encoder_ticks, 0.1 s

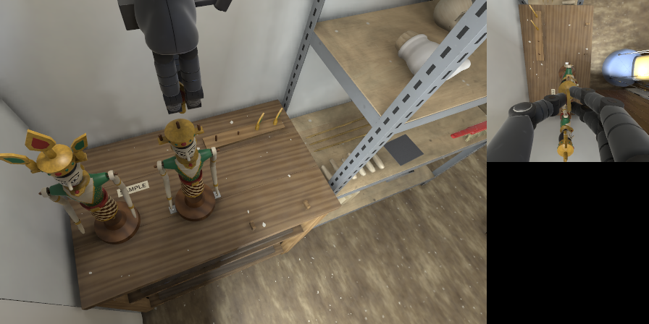R joints 119 18 -120 86 -73 30 -17, 850 -71 455, -3 -1 -100, -99 14 3, 1, tips 0 -12 177, 15 10 179, -15 12 178. Torso joints 767. Base. Camera 531 5 801, 41 -29 -87, -44 -89 9
3404,2247,685,3023,1213,2392,1850,1,0,-12,177,15,10,179,-15,12,178,767,0,0,2048

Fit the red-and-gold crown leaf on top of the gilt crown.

3413,2237,661,3035,1245,2405,1876,0,0,-5,173,15,4,176,-15,7,176,767,0,0,2048
